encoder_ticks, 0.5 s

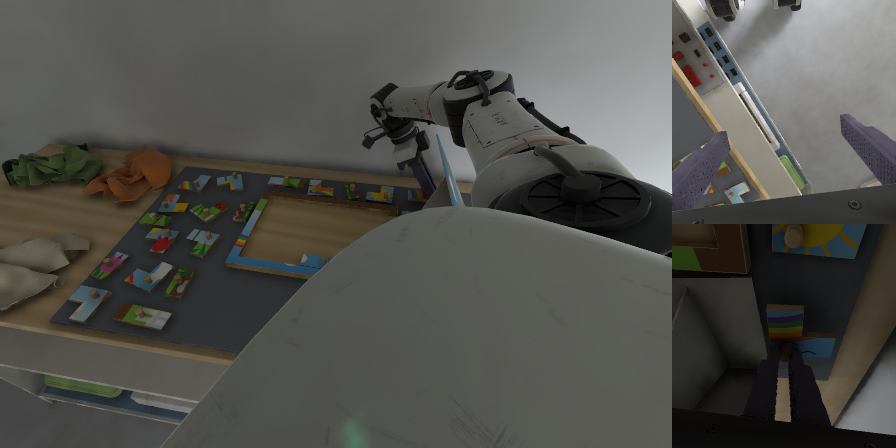R joints 69 73 -97 37 -97 90 -48, 227 -755 62, -52 -13 -84, 24 -97 0, 12. L joints 111 24 -93 95 -70 94 -109, 435 73 301, 0 0 -100, 0 100 0, 128. Torso joints 380. Base. Head -60 44. Camera 111 -71 573, 36 -62 -70, -86 -51 0
2835,2875,939,2475,947,3072,1508,12,3316,2322,994,3129,1252,3121,812,128,380,0,0,2048,1371,2552

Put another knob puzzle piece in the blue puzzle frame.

2906,2824,963,2549,985,3222,1770,0,3315,2322,993,3130,1251,3120,812,128,381,0,0,2048,1371,2552
